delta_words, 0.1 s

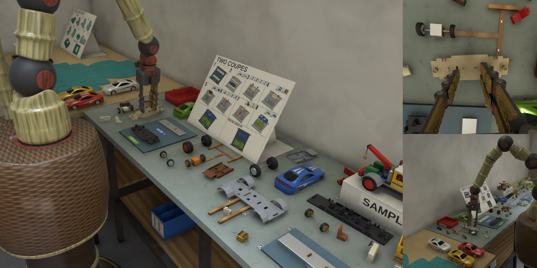R -229 605 1444, -10 98 15, 74 -3 67, 41. Base. Camera 647, 0 46 89, 100 -1 0

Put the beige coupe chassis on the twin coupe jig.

R left 1 down 9 away 1 tipaway 0 B500500500
